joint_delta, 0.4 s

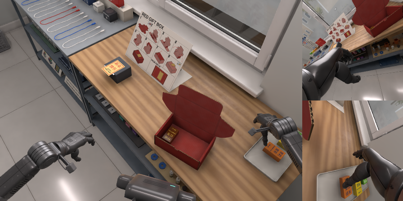R joints 107 88 -98 99 74 -59 12, 473 -529 131, -1 -17 -99, 100 0 -1, 96, tips 15 -12 123, 21 106 124, 4 106 125, -13 107 122, -28 101 104. L joints 71 80 -56 130 83 -54 14, 417 234 171, 14 -11 -98, -78 60 -18, 65, tips 15 -7 124, 21 -86 126, 4 -86 125, -13 -87 122, -28 -90 109. Torso joints 231. Base. Camera -97 -5 1115, 62 -4 -78, -7 -100 -1

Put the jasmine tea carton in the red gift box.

R479542501413710553126499t500501501i500500500m500500500r500500500l499503498 L500500500500500500500501t500500500i500500500m500500500r500500500l500500500 B500500500
